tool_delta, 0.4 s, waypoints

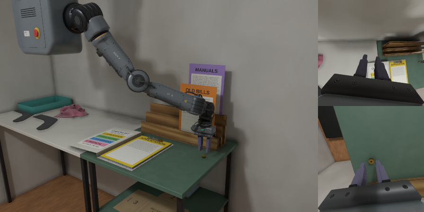R 217 547 1182, 0 100 0, -84 0 55, 30. L -305 169 1678, 43 87 25, 64 -10 -76, 24. Base. Camera 595, 0 26 96, 100 1 0

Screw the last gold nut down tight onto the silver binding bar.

R500501531500500500500 L500500500 B500500500
